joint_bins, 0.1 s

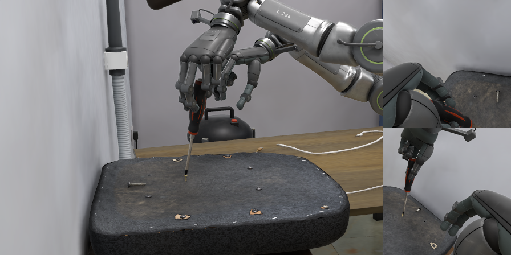R joints 48 12 81 48 -67 -18, 829 -82 374, 27 41 -87, 70 54 47, 44, tips 18 24 148, 28 86 149, 8 86 149, -12 48 79, -26 47 71. L joints 77 1 42 -30 -104 74, 875 168 415, 8 6 -99, -41 -91 -9, 23, tips 17 -36 147, 28 -75 148, 8 -77 149, -12 -50 67, -26 -49 61. Torso joints 480. Camera 677 1450 672, 16 -96 -23, -99 -15 -4

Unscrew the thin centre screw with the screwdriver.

128 128 128 128 128 128 99 128 128 128 128 128 128 128 128 128 128 128 128 128 128 128 123 129 140 132 131 114 52 128 129 128 128 128 128 128 127 128 128 128 128 128 128 128 128
